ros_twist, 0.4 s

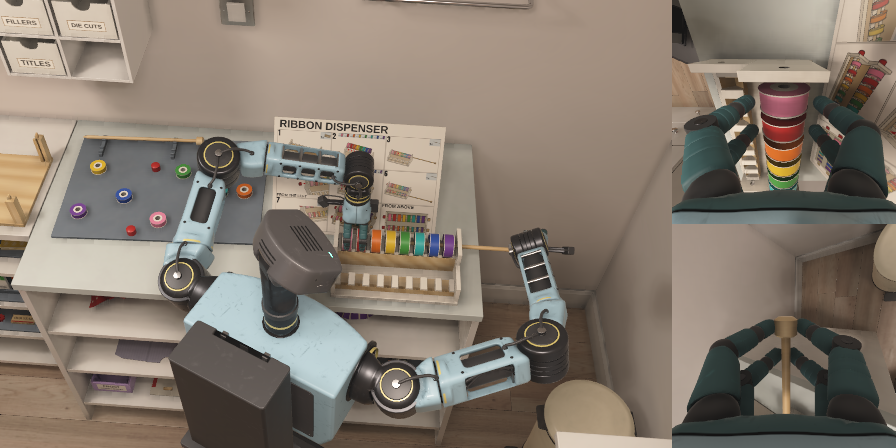R 667 -337 88, 63 -2 -78, -73 -34 -59, 18, tips 19 -15 131, 19 19 133, -19 10 132, -19 -8 131. L 482 60 107, 1 0 -100, 91 42 0, 60, tips 19 38 131, 19 -38 131, -19 -38 131, -19 38 131. Base. Camera -566 -425 1544, 57 29 -77, 48 -88 2

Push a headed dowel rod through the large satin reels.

right_twist: {linear: {x: -0.056, y: 0.116, z: 0.000}, angular: {x: 0.00, y: 0.00, z: 0.00}}
right_gripper: {position: 0.003}
right_thumb: {thumb_x: 0.000, thumb_y: 0.000, thumb_z: 0.000}
right_index: {index_x: 0.000, index_y: 0.000, index_z: 0.000}
right_middle: {middle_x: 0.000, middle_y: 0.000, middle_z: 0.000}
right_ring: {ring_x: 0.000, ring_y: 0.000, ring_z: 0.000}
left_twist: {linear: {x: 0.001, y: 0.001, z: -0.021}, angular: {x: 0.00, y: 0.01, z: 0.00}}
left_gripper: {position: 0.060}
left_thumb: {thumb_x: 0.000, thumb_y: 0.000, thumb_z: 0.000}
left_index: {index_x: 0.000, index_y: 0.000, index_z: 0.000}
left_middle: {middle_x: 0.000, middle_y: 0.000, middle_z: 0.000}
left_ring: {ring_x: 0.000, ring_y: 0.000, ring_z: 0.000}
cmd_vel: {linear: {x: 0.000, y: 0.000}, angular: {z: 0.000}}
